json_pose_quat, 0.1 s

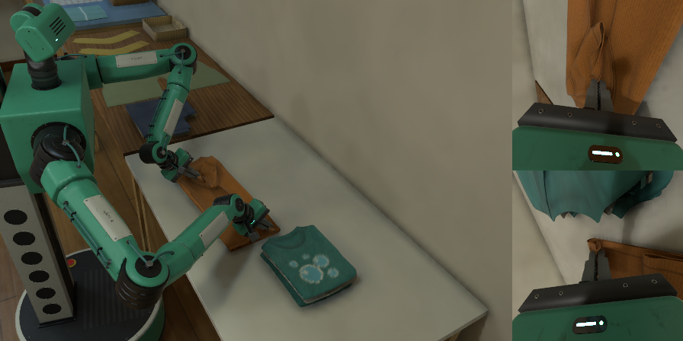R 643 -298 27, 68 20 -71, -68 -19 -70, 3. L 461 12 30, 67 20 -71, -68 -21 -70, 2. Base. Camera 284 -1257 1045, 24 75 -61, 96 -28 4
{"right": {"position": [0.643, -0.298, 0.027], "rotation": [0.306, -0.738, 0.557, -0.227], "gripper": 0.003}, "left": {"position": [0.461, 0.012, 0.030], "rotation": [0.302, -0.744, 0.550, -0.227], "gripper": 0.002}, "base": [0.000, 0.000, 0.000]}

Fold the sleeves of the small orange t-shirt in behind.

{"right": {"position": [0.643, -0.298, 0.029], "rotation": [0.306, -0.738, 0.557, -0.226], "gripper": 0.028}, "left": {"position": [0.460, 0.011, 0.031], "gripper": 0.028}}
